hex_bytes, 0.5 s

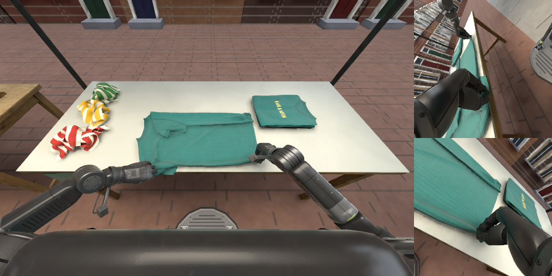R 246 601 306, 0 100 -2, 0 2 100, 0, tips 15 38 126, 23 53 126, 5 53 126, -12 47 122, -27 49 109. L -247 589 216, 0 94 35, -98 6 -18, 0, tips 15 -36 125, 22 -52 126, 2 -50 126, -13 -47 122, -28 -49 109. Base. Head 0 54. Camera 1434, 0 81 58, 100 0 0

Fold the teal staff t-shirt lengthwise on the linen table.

7FC8BD71D9558017C9FFF8008008008008008008008008008008008008008008005777856687B38F475CFF4800800800800800800800800800800800800800800800800800800800800
